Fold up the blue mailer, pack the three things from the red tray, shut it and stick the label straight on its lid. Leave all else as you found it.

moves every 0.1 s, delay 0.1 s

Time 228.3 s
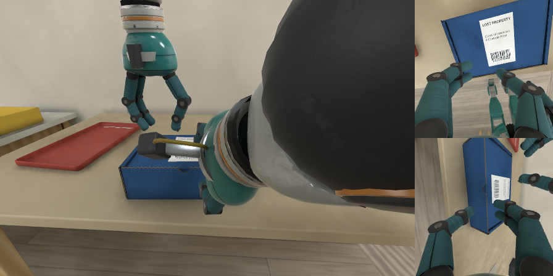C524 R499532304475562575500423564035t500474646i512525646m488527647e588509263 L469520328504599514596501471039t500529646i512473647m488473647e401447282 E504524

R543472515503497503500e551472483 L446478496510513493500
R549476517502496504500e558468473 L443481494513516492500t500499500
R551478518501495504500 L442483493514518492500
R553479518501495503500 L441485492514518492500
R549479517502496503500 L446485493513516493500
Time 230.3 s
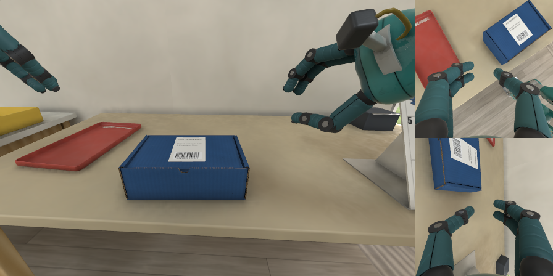C524 R534513316463555575501420559034t500474646i512525646m488525646e623486241 L428504324532587538577499436035t500526646i512474647m488474647e365445243 E504524

hold
hold
hold
hold
hold
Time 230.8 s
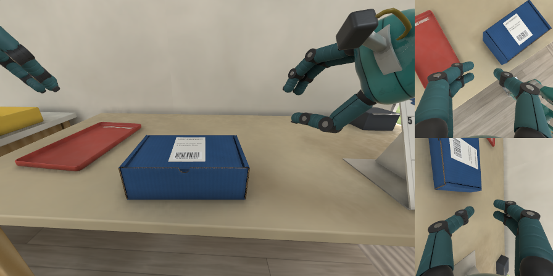C524 R534513316463555575501420559034t500474646i512525646m488525646e623486241 L428504324532587538577499436035t500526646i512474647m488474647e365445243 E504524

done
